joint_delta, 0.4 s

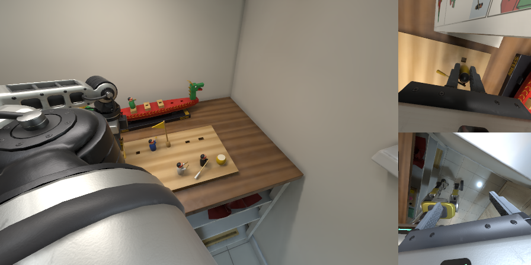R joints -9 134 49 115 -36 96 -145, 279 -210 404, 0 0 -100, 30 -95 0, 110. L joints 89 133 -103 119 -100 83 -34, 106 549 80, -11 5 -99, 35 94 0, 23. Torso joints 479. Base. Head 52 42. Camera 92 66 480, 47 59 -66, 78 -62 0

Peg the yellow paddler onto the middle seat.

R501499500501500500500500 L517344550390542558547478 B500500500
